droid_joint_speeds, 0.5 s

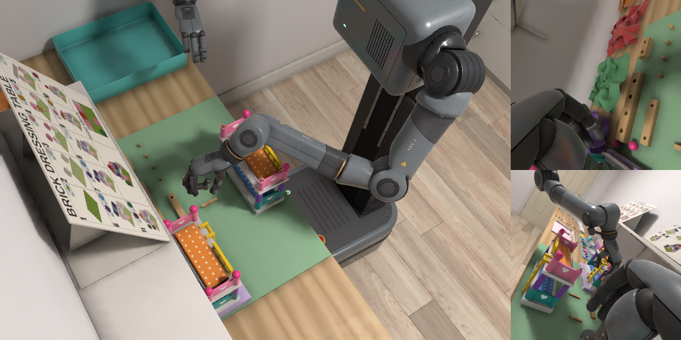R joints 68 103 -115 106 1 48 49, 427 -314 248, 10 32 -94, 27 90 34, 22, tips 17 28 123, 25 66 124, 6 66 124, -13 40 66. L joints 23 18 -46 97 -5 -69 22, 588 44 174, 22 30 -93, -87 49 -5, 28, tips 17 -25 123, 26 -69 125, 6 -69 125, -13 -40 67. Torso joints 767. Base. Camera 860 647 1415, -29 -41 -86, -87 49 6

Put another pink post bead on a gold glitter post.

[0.00, 0.00, 0.00, 0.00, 0.00, -0.01, -0.01, 0.77, 0.000, 0.000, 0.000, 0.000, 0.000, 0.000, 0.000, 0.000, 0.000, 0.000, 0.000, 0.000, 0.13, -0.18, -0.08, -0.38, -0.27, -0.13, 0.43, 0.71, 0.000, 0.000, 0.000, 0.000, 0.000, 0.000, 0.000, 0.000, 0.000, 0.000, 0.000, 0.000, 0.003, 0.000, 0.000, 0.000]
